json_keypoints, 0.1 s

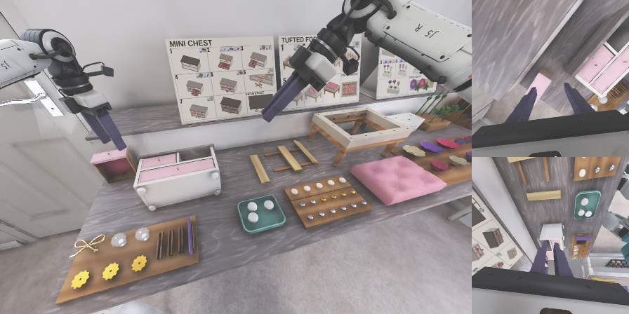R 557 -88 285, 2 56 -83, -100 1 -2, 17. L 568 403 179, 0 -1 -100, -45 -89 1, 72. Base. Head 0 42. Camera 154 0 489, 74 0 -67, 0 -100 0
{"right": {"points": [554.3, -155.3, 384.6, 575.7, -88.0, 285.8, 538.3, -87.5, 285.1]}, "left": {"points": [568.0, 404.5, 299.3, 546.8, 362.2, 179.8, 588.6, 444.5, 178.9]}, "base": [0.0, 0.0, 0.000], "head": [0.002, 0.734]}

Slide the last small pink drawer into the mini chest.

{"right": {"points": [554.5, -155.3, 384.7, 575.7, -87.9, 285.9, 538.3, -87.6, 285.2]}, "left": {"points": [572.1, 428.2, 297.3, 537.2, 397.6, 177.5, 606.2, 458.8, 177.2]}, "base": [0.0, 0.1, 0.000]}
